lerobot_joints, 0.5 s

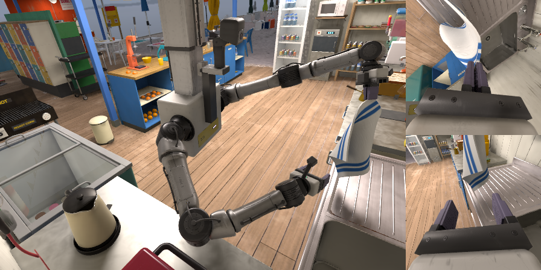R joints 61 43 -62 100 114 -26 -50, 593 -81 1124, 37 92 -15, 93 -35 11, 70. L joints 109 17 -76 29 99 -98 -122, 716 227 1337, 21 -34 -92, 61 -69 39, 4. Torso joints 375. Base. Camera 574 -806 1712, -46 71 -53, 86 51 -7
{"right_j1.pos": 60.6, "right_j2.pos": 43.0, "right_j3.pos": -62.0, "right_j4.pos": 100.5, "right_j5.pos": 114.4, "right_j6.pos": -25.8, "right_j7.pos": -50.1, "right_grip.pos": 75, "left_j1.pos": 109.1, "left_j2.pos": 17.4, "left_j3.pos": -76.2, "left_j4.pos": 29.1, "left_j5.pos": 98.9, "left_j6.pos": -98.3, "left_j7.pos": -122.0, "left_grip.pos": 4, "t1.pos": 375.3, "forward.pos": 0.0, "left.pos": 0.0, "turn_left.pos": 0.0}

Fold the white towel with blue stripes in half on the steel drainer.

{"right_j1.pos": 48.5, "right_j2.pos": 41.7, "right_j3.pos": -52.0, "right_j4.pos": 100.1, "right_j5.pos": 123.2, "right_j6.pos": -27.5, "right_j7.pos": -61.4, "right_grip.pos": 75, "left_j1.pos": 108.1, "left_j2.pos": 15.8, "left_j3.pos": -77.6, "left_j4.pos": 33.1, "left_j5.pos": 95.5, "left_j6.pos": -97.1, "left_j7.pos": -132.4, "left_grip.pos": 1, "t1.pos": 375.5, "forward.pos": 0.2, "left.pos": 0.0, "turn_left.pos": 0.0}
